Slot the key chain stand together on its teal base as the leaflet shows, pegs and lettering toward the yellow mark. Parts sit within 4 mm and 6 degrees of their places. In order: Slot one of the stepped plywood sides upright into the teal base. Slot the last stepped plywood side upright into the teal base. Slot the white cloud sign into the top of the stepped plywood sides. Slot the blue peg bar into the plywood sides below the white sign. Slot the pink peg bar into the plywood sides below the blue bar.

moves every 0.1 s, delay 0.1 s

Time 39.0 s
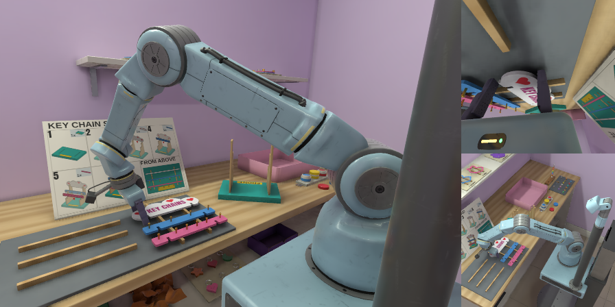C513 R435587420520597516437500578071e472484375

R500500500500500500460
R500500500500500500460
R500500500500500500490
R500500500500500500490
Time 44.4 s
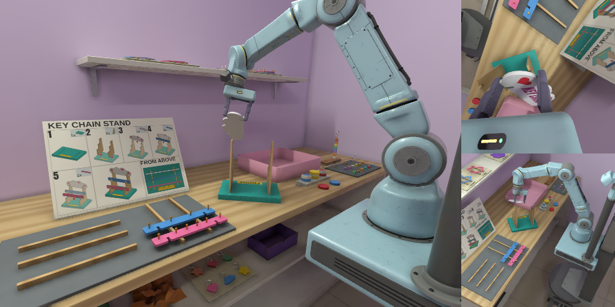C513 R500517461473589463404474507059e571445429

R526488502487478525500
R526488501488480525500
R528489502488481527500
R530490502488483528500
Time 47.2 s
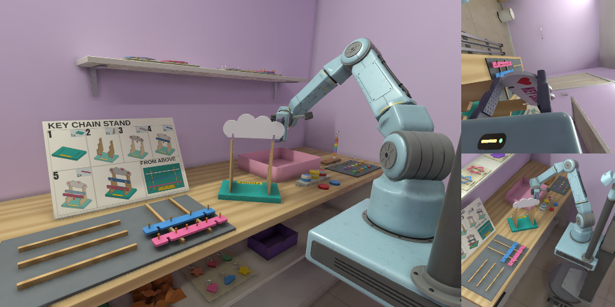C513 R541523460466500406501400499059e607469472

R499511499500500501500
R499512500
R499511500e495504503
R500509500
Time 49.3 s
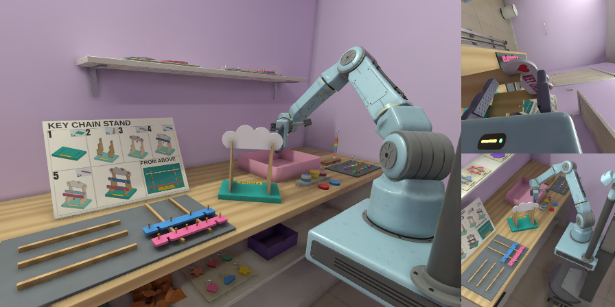C513 R543529468463505407493400498070e606473475

R479469491504510461500
R475475486505512462500
R469485480506514464500
R465495474507515466500
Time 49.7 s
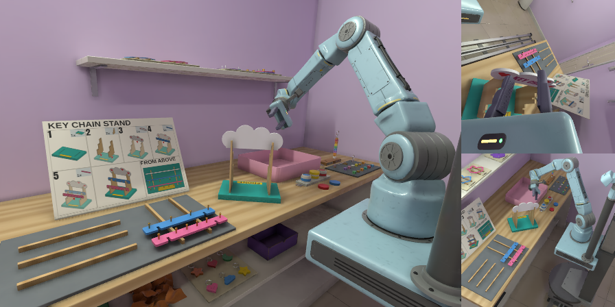C513 R533516465458536417436423498041e590450450

R461506470508517469500
R460515468509519472500
R458524465510520474500
R457531464511520477500
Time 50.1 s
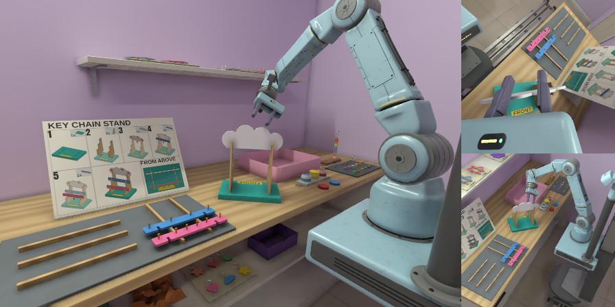C513 R516520452461564434410458512041e578443432

R457536464512520480500
R459538466512520482500
R461541467512519483500
R463541469512517485500
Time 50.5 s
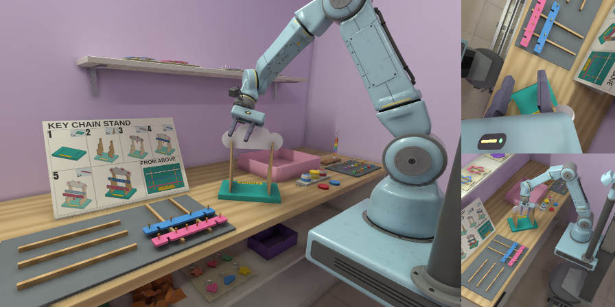C513 R498536436467584457408481535041e565444419

R463542469512517485500
R463542470511518486500
R464543471511518486500
R465544472511517486500
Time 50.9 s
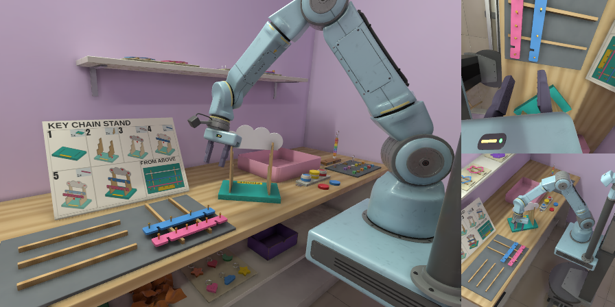C513 R482554423478595479418493557041e544454404

R466542473510516486500
R470538476509515487500
R476531481507512490500
R484521487505509493500
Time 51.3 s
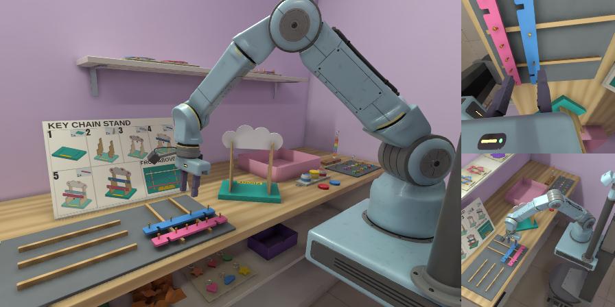C513 R469569414493600495431499572041e530467389

R491512494503505496500
hold
hold
hold
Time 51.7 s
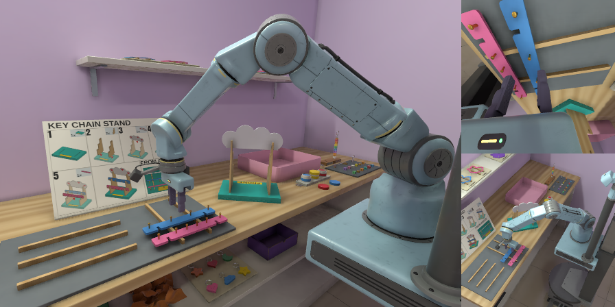C513 R464575410500600500437500578041e524476383

R500500500500500500500
R500503500
R500517499
R499531499
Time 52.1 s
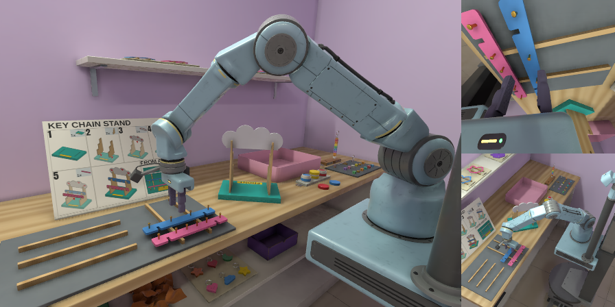C513 R464578410500600500437500578041e522478383

R499529500
R500517500500501501500
R500510500
R500506500500500500460
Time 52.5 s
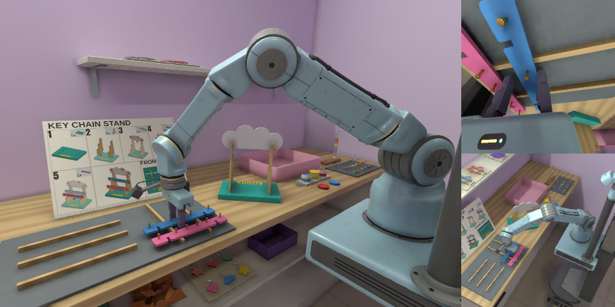C513 R463587410499600500438500579041e519483383

R500503500
hold
hold
hold
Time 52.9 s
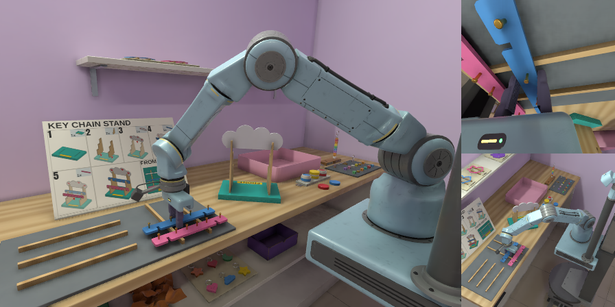C513 R463588410500600500438500578029e519484383

hold
R500498500
R500490500
R500479501499499501500
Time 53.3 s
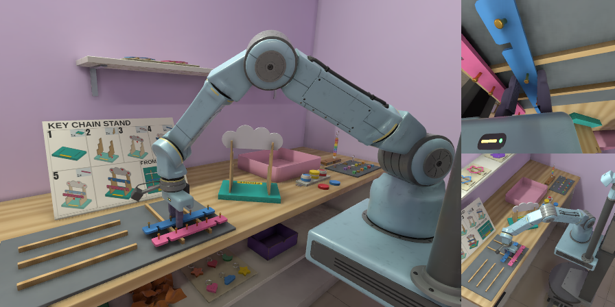C513 R463586410500600500438500578029e520483383

R501468506497493503500
R503459512494487505500
R506451521491481507500
R509447528489477509500
